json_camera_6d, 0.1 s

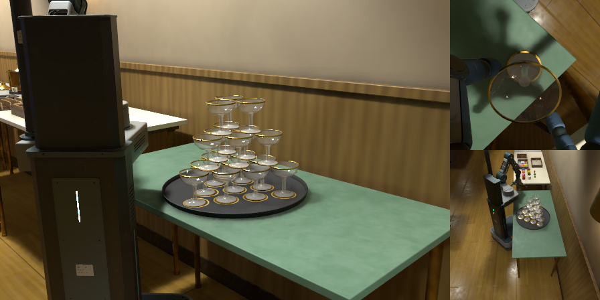R -479 -25 1778, 2 97 26, -60 -20 77, 84, tips 0 -51 157, 126 0 136, 0 52 158, -126 0 136. Base. Camera 1227, -2 -97 -26
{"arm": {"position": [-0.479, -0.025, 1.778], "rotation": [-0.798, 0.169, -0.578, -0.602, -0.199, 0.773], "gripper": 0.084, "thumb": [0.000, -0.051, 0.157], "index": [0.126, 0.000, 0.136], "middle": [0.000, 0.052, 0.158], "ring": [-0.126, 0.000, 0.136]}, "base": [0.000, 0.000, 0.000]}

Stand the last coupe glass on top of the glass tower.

{"arm": {"position": [-0.477, -0.033, 1.775], "rotation": [-0.798, 0.169, -0.578, -0.602, -0.199, 0.773], "gripper": 0.069, "thumb": [0.000, -0.047, 0.156], "index": [0.126, 0.000, 0.136], "middle": [0.000, 0.044, 0.157], "ring": [-0.126, 0.000, 0.136]}, "base": [0.000, 0.000, 0.000]}
